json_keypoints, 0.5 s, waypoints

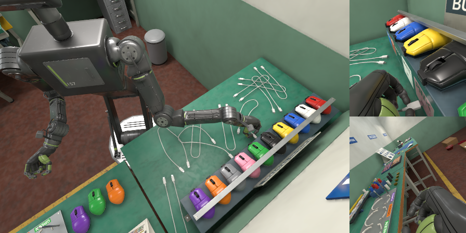R 407 -258 107, 93 16 -34, 17 -99 0, 10, tips 17 29 106, 18 65 108, 7 43 74, -10 40 66, -21 40 59. L 289 743 36, 40 26 -88, 45 -89 -5, 3, tips 18 -32 108, 18 -55 110, 6 -45 62, -10 -43 56, -22 -42 51. Base. Camera 588 358 855, -48 0 -87, 9 99 -5
{"right": {"points": [296.5, -277.6, 148.0, 405.0, -243.8, 106.7, 410.0, -273.0, 106.6], "thumb": [17.3, 29.4, 106.1], "index": [17.5, 64.7, 107.8], "middle": [6.5, 43.3, 74.0], "ring": [-10.1, 40.3, 66.1], "little": [-21.2, 39.5, 59.1]}, "left": {"points": [240.0, 711.6, 141.5, 293.7, 732.7, 35.6, 283.4, 752.9, 36.8], "thumb": [18.5, -32.1, 107.8], "index": [18.4, -55.0, 110.0], "middle": [6.5, -44.7, 62.5], "ring": [-10.3, -43.0, 55.6], "little": [-22.0, -41.5, 51.0]}, "base": [0.0, 0.0, 0.000]}

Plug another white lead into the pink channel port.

{"right": {"points": [296.7, -277.6, 148.9, 404.9, -243.8, 106.8, 409.9, -273.0, 106.6], "thumb": [17.4, 29.3, 106.1], "index": [17.3, 64.8, 107.7], "middle": [6.5, 43.5, 73.8], "ring": [-10.1, 40.4, 65.9], "little": [-20.9, 39.6, 59.2]}, "left": {"points": [245.1, 707.9, 139.3, 299.9, 735.7, 35.7, 289.5, 752.7, 36.7], "thumb": [22.4, -62.2, 85.7], "index": [26.6, -25.0, 81.1], "middle": [6.5, -44.7, 63.5], "ring": [-9.7, -42.7, 55.9], "little": [-21.3, -40.7, 51.2]}, "base": [0.1, -0.1, 0.000]}
